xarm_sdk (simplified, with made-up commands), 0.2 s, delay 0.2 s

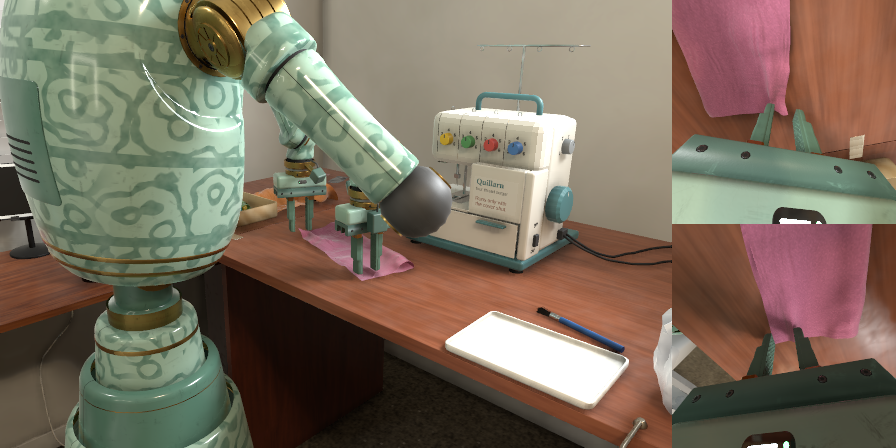R 348 -205 23, 1 -1 -100, 97 -23 1, 28. L 401 56 28, 0 0 -100, -90 43 0, 28. Base. Camera -355 -870 416, 65 69 -31, 73 -68 0
right.set_servo_cartesian([348.1, -205.0, 23.1, 179.3, 0.6, 76.7])
right.set_gripper_position(216)
left.set_servo_cartesian([401.3, 56.1, 28.0, 179.7, 0.0, -115.4])
left.set_gripper_position(214)
base.move(0.0, 0.0, 0.0)

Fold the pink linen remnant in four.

right.set_servo_cartesian([331.6, -201.4, 29.9, 179.4, 0.6, 76.7])
left.set_servo_cartesian([394.2, 62.2, 35.0, 179.7, 0.0, -115.7])
